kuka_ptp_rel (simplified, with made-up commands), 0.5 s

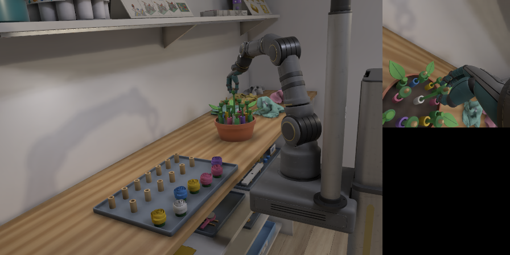R joints 35 13 -11 85 16 47 -24, 442 -326 229, -1 0 -100, 87 -49 0, 18, tips 11 23 104, 21 53 106, 4 54 106. Torso joints 539. Base. Camera -167 1029 524, 51 -81 -30, -85 -51 -8

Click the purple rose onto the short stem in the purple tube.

PTP_REL {A1 -6.33, A2 -4.86, A3 -0.61, A4 2.06, A5 -10.16, A6 0.99, A7 14.28}
GRIP(37.8)
SET_thumb({thumb_x 0.5, thumb_y -11.3, thumb_z 0.2})
SET_index({index_x -1.5, index_y 12.0, index_z 0.1})
SET_middle({middle_x 1.0, middle_y 10.6, middle_z 0.1})
